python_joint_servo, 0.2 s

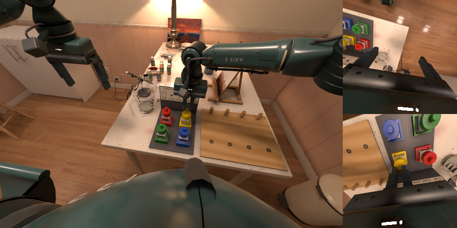R joints 101 9 -106 80 -77 78 -111, 481 6 127, 0 0 -100, 2 100 0, 13. L joints 112 68 -90 112 106 -106 46, 390 314 270, 0 0 -100, 0 100 0, 110. Torso joints 296. Base. Camera 107 13 492, 66 11 -74, 16 -99 0
right.servo_j([1.756, 0.164, -1.846, 1.404, -1.342, 1.365, -1.935])
right.gripper.move(0.013)
left.servo_j([1.950, 1.179, -1.564, 1.947, 1.844, -1.847, 0.807])
left.gripper.move(0.110)
torso.move(0.296)
base.move(0.000, 0.000, 0.000)

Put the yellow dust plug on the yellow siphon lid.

right.servo_j([1.740, 0.158, -1.854, 1.392, -1.354, 1.353, -1.940])
right.gripper.move(0.010)
